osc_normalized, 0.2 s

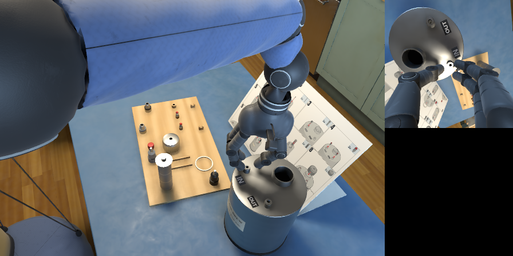R 875 -244 250, -10 1 -99, -95 29 10, 20, tips 0 -22 177, 15 21 178, -15 19 178. Base. Camera 651 -658 845, 13 67 -73, 98 -19 0

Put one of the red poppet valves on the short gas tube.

[-0.001, 0.004, 0.051, 0.000, 0.000, 0.000, 0.74, 0.000, 0.000, 0.000, 0.000, 0.000, 0.000, 0.000, 0.000, 0.000, 0.000, 0.000, 0.000]
